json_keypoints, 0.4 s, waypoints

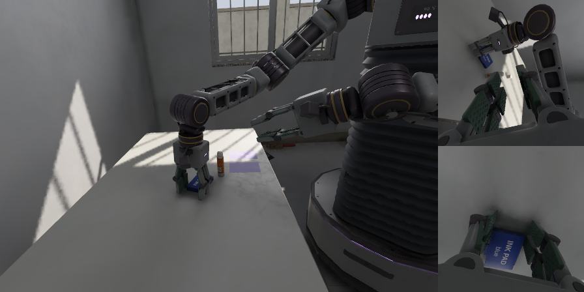R 668 -405 20, 3 -8 -100, 40 -91 9, 58. L 546 -248 202, 20 -90 -38, 9 -37 92, 30. Camera 947 17 358, -63 -67 -39, -72 70 -5
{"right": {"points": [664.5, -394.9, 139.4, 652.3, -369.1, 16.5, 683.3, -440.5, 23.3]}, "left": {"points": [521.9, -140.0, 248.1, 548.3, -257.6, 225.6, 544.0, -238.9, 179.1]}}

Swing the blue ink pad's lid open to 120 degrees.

{"right": {"points": [663.7, -394.8, 150.2, 653.4, -373.4, 27.6, 680.6, -436.0, 33.6]}, "left": {"points": [522.0, -140.1, 248.0, 548.5, -257.7, 225.6, 544.2, -239.1, 179.0]}}
